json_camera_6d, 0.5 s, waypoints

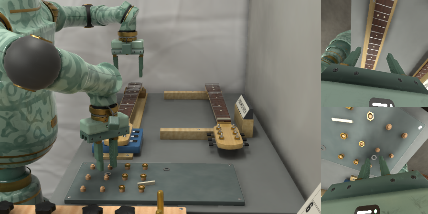R -133 140 1056, 1 96 29, -82 17 -55, 26. L -114 -120 1531, 1 96 29, 100 0 -3, 75. Base. Camera 469, -1 -96 -29
{"right": {"position": [-0.133, 0.140, 1.056], "rotation": [0.574, 0.229, -0.786, -0.819, 0.173, -0.547], "gripper": 0.026}, "left": {"position": [-0.114, -0.120, 1.531], "rotation": [0.033, -0.294, 0.955, 0.999, 0.002, -0.034], "gripper": 0.075}, "base": [0.000, 0.000, 0.000]}

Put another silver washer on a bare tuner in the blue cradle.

{"right": {"position": [-0.131, 0.158, 1.062], "rotation": [0.573, 0.229, -0.787, -0.819, 0.173, -0.547], "gripper": 0.000}, "left": {"position": [-0.114, -0.119, 1.531], "rotation": [0.033, -0.294, 0.955, 0.999, 0.002, -0.034], "gripper": 0.075}, "base": [0.000, 0.000, 0.000]}
